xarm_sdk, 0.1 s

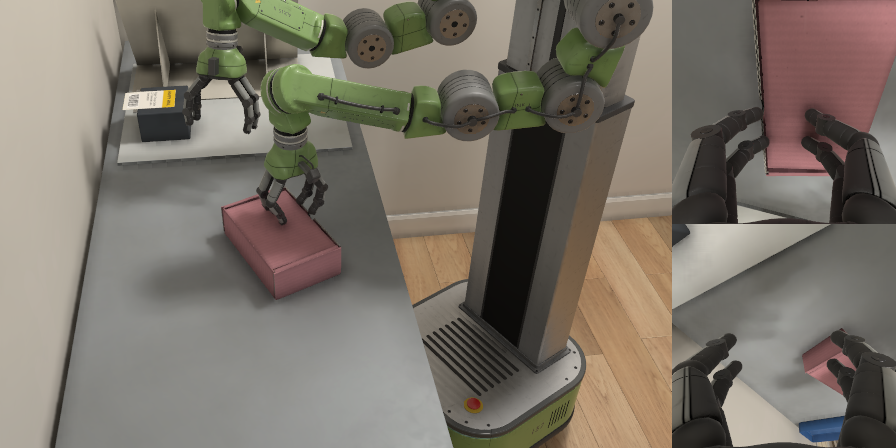R 522 -321 153, 20 17 -96, -64 76 0, 106, tips 18 -61 147, 18 61 147, -18 60 146, -18 -61 147. L 509 -82 77, 1 -1 -100, 100 -9 1, 46, tips 18 31 147, 18 -32 147, -18 -25 145, -18 30 146. Base. Camera 1112 910 987, -45 -63 -63, -82 58 0
right.set_servo_cartesian([521.9, -321.2, 152.7, 179.9, 15.2, -139.9])
right.set_gripper_position(713)
right.move_thumb(18.2, -61.0, 146.8)
right.move_index(18.4, 60.8, 147.1)
right.move_middle(-18.4, 60.4, 146.5)
right.move_ring(-18.4, -60.7, 146.8)
left.set_servo_cartesian([508.8, -82.1, 77.4, 179.6, 0.3, 84.9])
left.set_gripper_position(312)
left.move_thumb(18.4, 30.6, 146.5)
left.move_index(18.4, -31.6, 147.0)
left.move_middle(-18.4, -25.1, 145.4)
left.move_ring(-18.4, 29.7, 146.3)
base.move(0.0, 0.0, 0.0)

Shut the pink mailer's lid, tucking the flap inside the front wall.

right.set_servo_cartesian([522.4, -321.3, 152.0, 179.9, 15.1, -139.7])
right.set_gripper_position(716)
right.move_thumb(18.2, -61.2, 146.7)
right.move_index(18.4, 61.2, 147.0)
right.move_middle(-18.4, 60.5, 146.5)
right.move_ring(-18.4, -61.1, 146.7)
left.set_servo_cartesian([508.0, -81.9, 73.1, 180.1, 0.2, 84.9])
left.set_gripper_position(342)
left.move_thumb(18.4, 35.6, 147.5)
left.move_index(18.4, -32.0, 147.1)
left.move_middle(-18.4, -36.5, 147.3)
left.move_ring(-18.4, 33.8, 147.6)
base.move(0.0, 0.1, 0.0)
